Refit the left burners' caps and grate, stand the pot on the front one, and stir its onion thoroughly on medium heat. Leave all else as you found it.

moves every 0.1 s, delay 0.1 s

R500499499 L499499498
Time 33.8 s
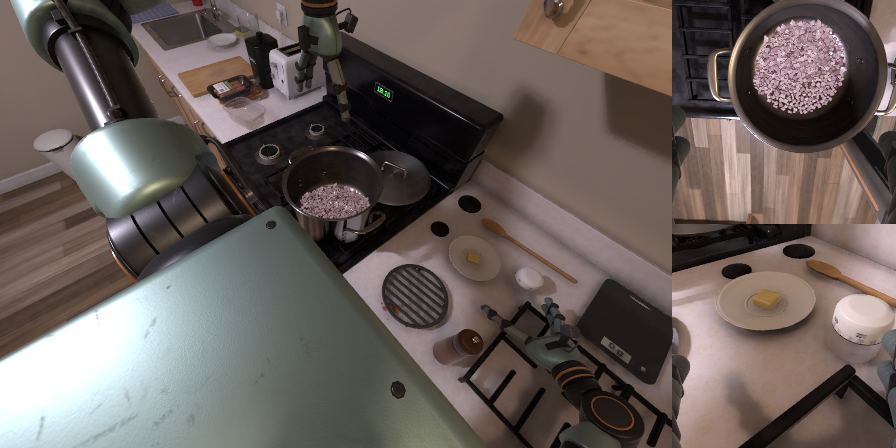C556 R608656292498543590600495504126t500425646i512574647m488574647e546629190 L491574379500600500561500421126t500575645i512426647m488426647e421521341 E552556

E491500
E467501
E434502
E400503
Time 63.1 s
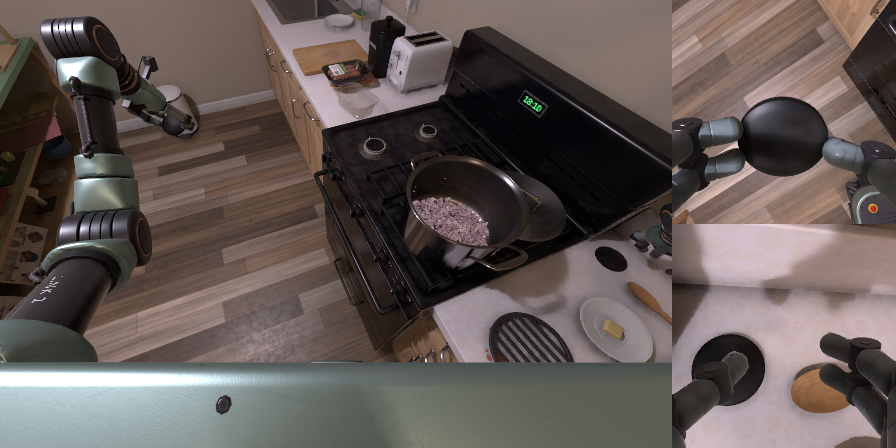C558 R695643315558581508539481410049t500466645i512533646m488533646e631578239 L396600388499591541596512475048t500533632i512467633m488468634e406589297 E500557

R500507507506494501500
hold
hold
hold
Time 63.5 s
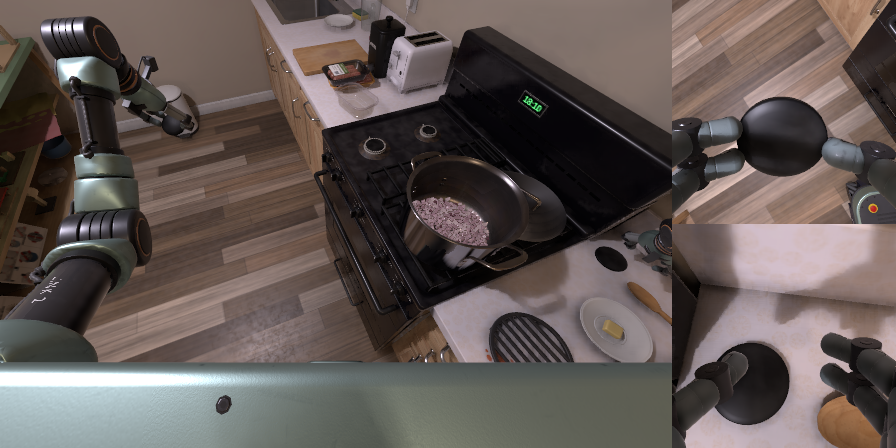C558 R697648320556580520548489413050t500466645i512533646m488533646e630579238 L396600388499591541596512475048t500532632i512467633m488467634e407589297 E500557

R502501502
R505505507
R509511513500501500500
R511515517
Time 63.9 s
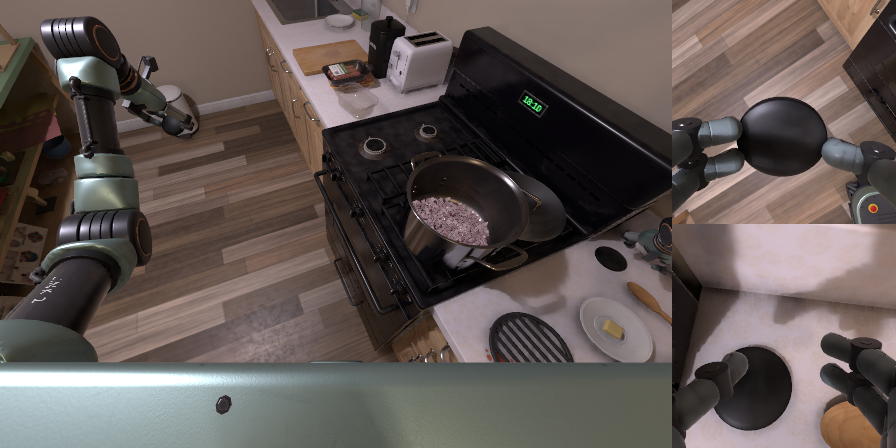C558 R698649321556580521548489413050t500466645i512533646m488533646e629582241 L396600388499591541596512475048t500532631i512467634m488467634e407589297 E500557

R508517516
R505517512
R502515505
R499512501
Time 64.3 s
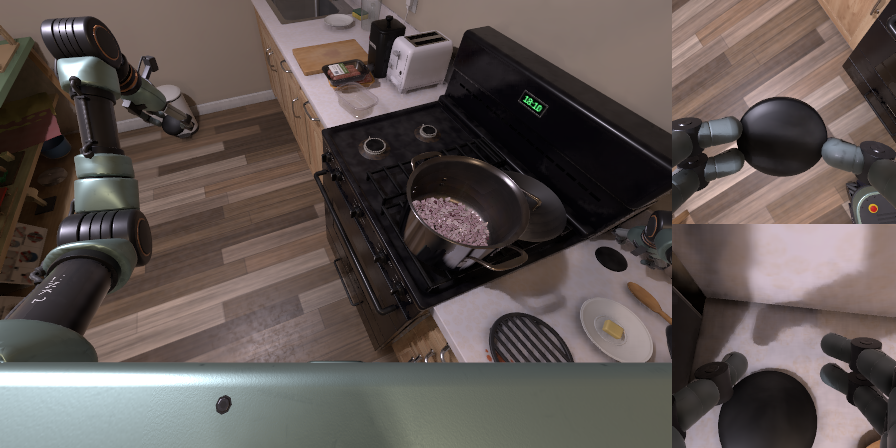C558 R702656327556581520547489413050t500466645i512533646m488533646e622591254 L396600388499591541596512475048t500532631i512467634m488467634e407589297 E500557

R499508498
R499505498
R499502499
Rt500499500
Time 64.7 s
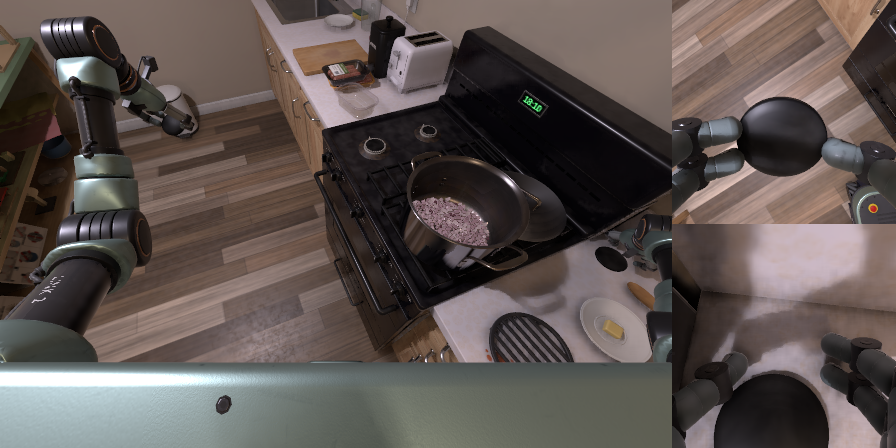C558 R703660328556580520547489413049t500467645i512533646m488533646e620592258 L396600388499591541596512475048t500532631i512467634m488467634e407589297 E500557

hold
hold
R497501498t500498501
R496501497501500501500t500497501
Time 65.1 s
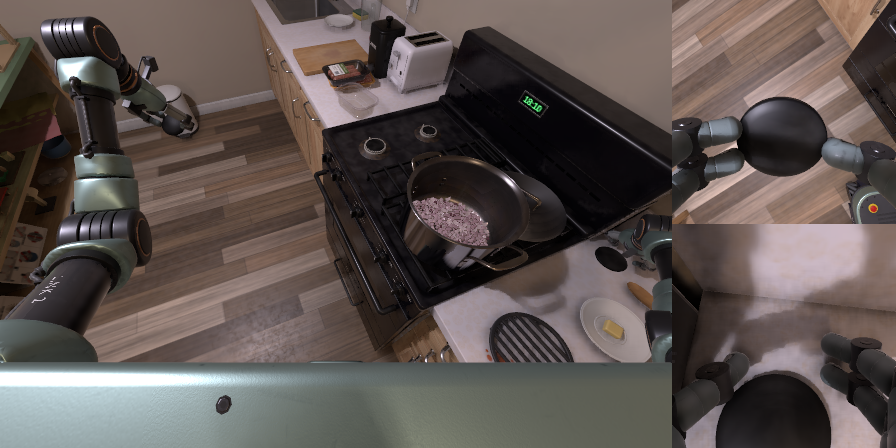C558 R703660328556580520547489412048t500467645i512533646m488533646e620592258 L396600388499591541596512475048t500532631i512467634m488467634e407589297 E500557

R494501496
R492501495501500501500 Lt500480490i500518494m500518493
R490501494
R489501493t500498500
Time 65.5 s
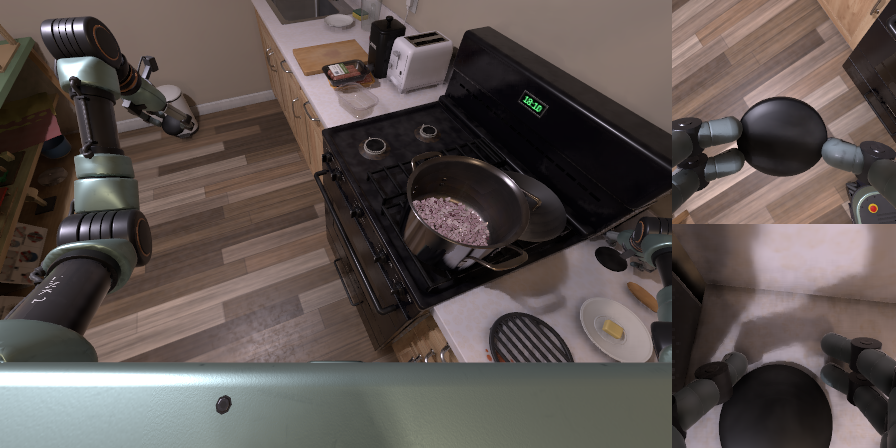C558 R700660328556580522547491412050t500466646i512533646m488533646e621593254 L396600388499591541596512475048t500532632i512467634m488467634e407589297 E500557

R486501493
R482501492
R479501490
R478501489
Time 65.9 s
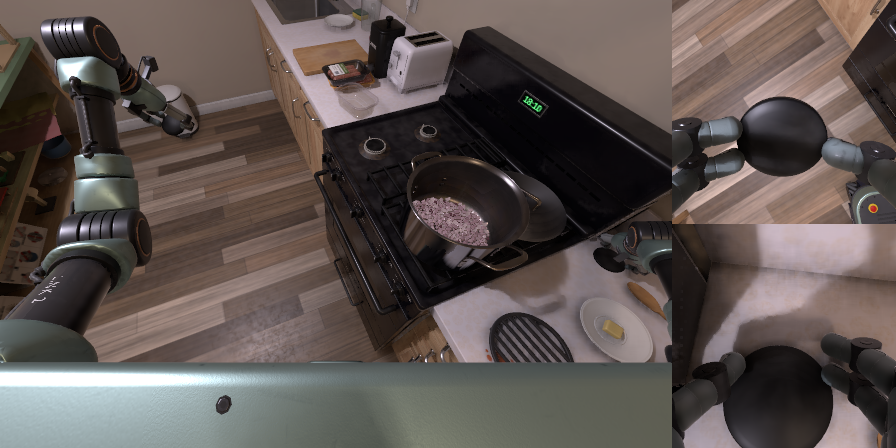C558 R695660325556580522547491412052t500464646i512533646m488534646e622593247 L396600388499591541596512475048t500532632i512467634m488467634e407589297 E500557

R478501490
R477501490t500501500
R476501490m500499500
R477501489
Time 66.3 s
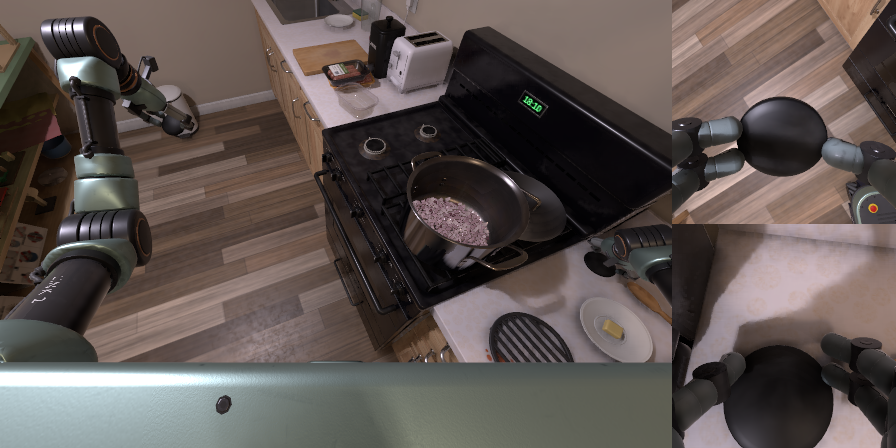C558 R686660322556580522547491412052t500465646i512533646m488534646e625591239 L396600388499591541596512475048t500532632i512467634m488467634e407589297 E500557

R479501490
R480501491t500501500m500498500
R484501493
R489501494
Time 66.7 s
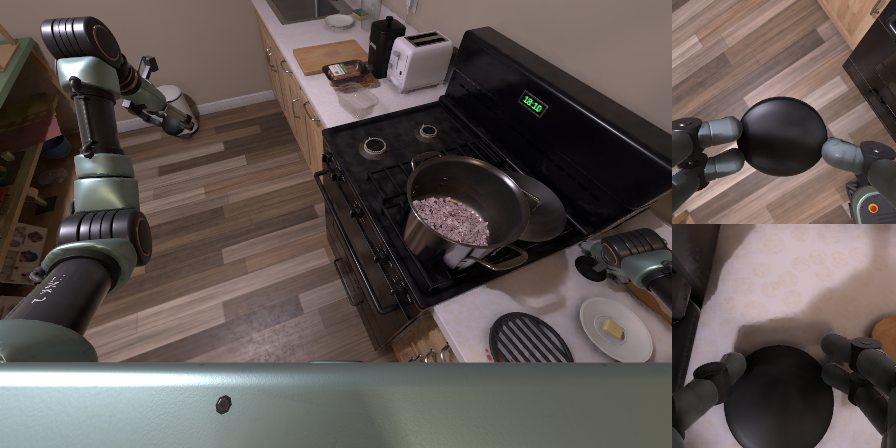C558 R678660319556580522547491412051t500465646i512533646m488534646e627587234 L396600388499591541596512475048t500532632i512467634m488467634e407589297 E500557

Rt500501500
Rm500497500
Rt500502500
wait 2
R501497498
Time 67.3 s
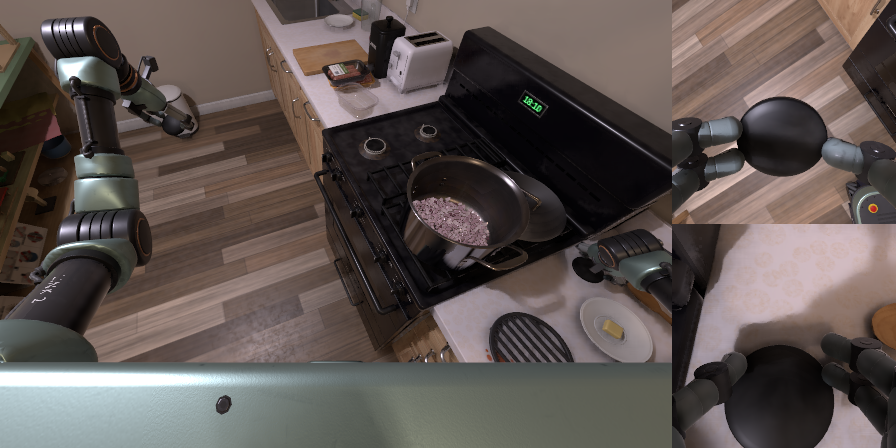C558 R677660319556580522547491412051t500466646i512533646m488534647e627586233 L396600388499591541596512475048t500532632i512467634m488467634e407589297 E500557

R502493499m500496500
R501484498
R499478497499500503500t500499500m500501500
R495477495496500509500t500499500
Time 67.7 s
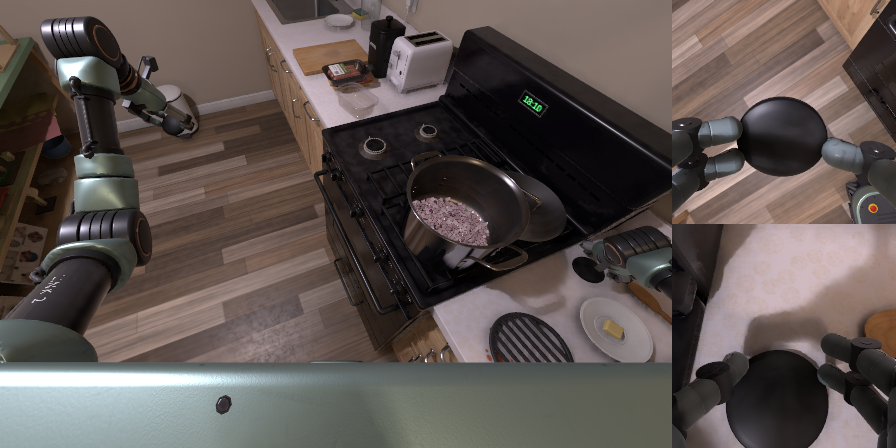C558 R677656318554581521547491412048t500467646i512533646m488531647e631579232 L396600388499591541596512475048t500532632i512467634m488467634e407589297 E500557

R491481494493500516500
R489484494492500519500
R490486495492500519500
R492489495494500516500
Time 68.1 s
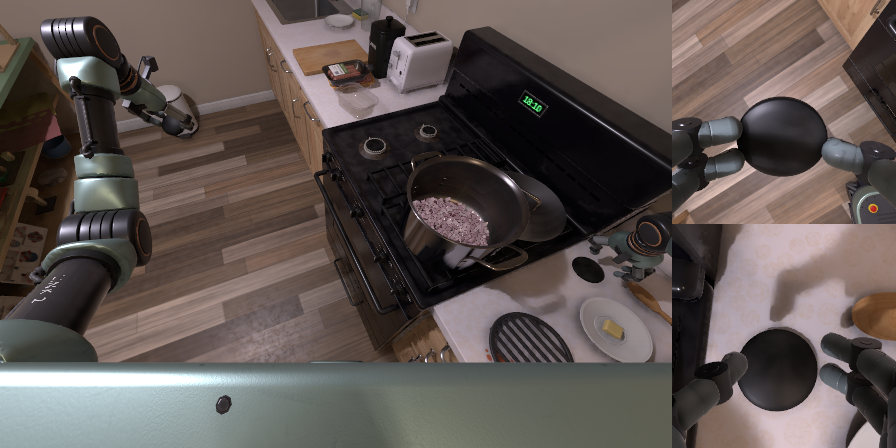C558 R674650317537592514549493413050t500466646i512533646m488533647e634569235 L396600388499591541596512475048t500532632i512467634m488467634e407589297 E500557

R493492496496500511500
R496495496498500505500
R498498497499500502500
hold
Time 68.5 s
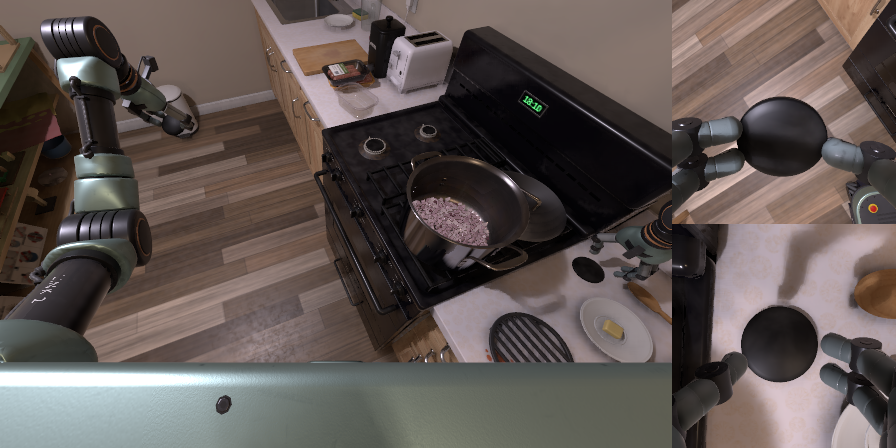C558 R671648316524597509550495413050t500466646i512533646m488533647e634569237 L396600388499591541596512475048t500532632i512467634m488467634e407589297 E500557

hold
hold
hold
Rt500498501i500502501m500503501
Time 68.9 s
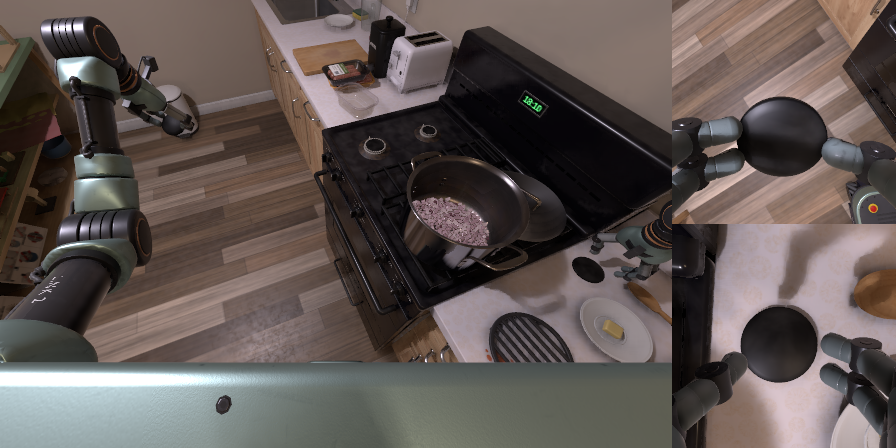C558 R671648316524597509550495413050t500466646i512533646m488533647e634569237 L396600388499591541596512475048t500532632i512467634m488467634e407589297 E500557

Rt500488503i500512503m500512503
Rt500473503i500526503m500522503
Rt500469500i500530500m500533499
Rt500474497i500528497m500530497
